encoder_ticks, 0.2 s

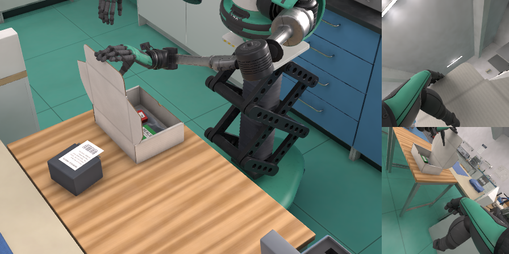R joints -17 43 59 110 90 -94 -50, 329 -498 154, 8 5 -100, 80 59 10, 80, tips 15 -1 124, 21 94 125, 4 94 125, -13 95 122, -27 95 107. L joints 98 24 -109 102 -26 -86 112, 636 -6 277, 94 -2 -34, -34 0 -94, 96, tips 15 12 123, 21 -111 122, 4 -108 125, -13 -109 121, -28 -104 102. Torso joints 209. Base. Camera 1238 1214 1144, -47 -62 -63, -80 60 0
1849,2536,2720,3296,3069,976,1480,80,15,-1,124,21,94,125,4,94,125,-13,95,122,-27,95,107,3159,2316,804,3210,1752,1073,3321,96,15,12,123,21,-111,122,4,-108,125,-13,-109,121,-28,-104,102,209,0,0,2048

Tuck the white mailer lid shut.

1850,2537,2720,3296,3069,976,1480,80,15,-1,124,21,94,125,4,95,125,-13,95,122,-27,95,107,3156,2315,804,3210,1757,1073,3320,92,15,11,124,20,-103,125,4,-106,125,-12,-106,121,-28,-105,102,209,0,0,2048
